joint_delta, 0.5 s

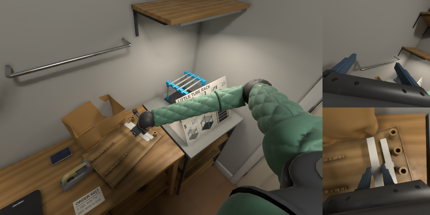R joints 63 44 -98 113 35 -54 55, 693 -90 67, 43 26 -86, 51 -86 0, 29. L joints 58 91 -43 143 34 -32 -109, 620 333 679, 91 -40 -7, -39 -92 6, 110. Torso joints 850. Base. Head -22 45. Camera 137 -27 811, 65 -27 -71, -37 -93 0

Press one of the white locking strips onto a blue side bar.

R575596509538614511428490 L500500500499501502499500 B500500500 E501500
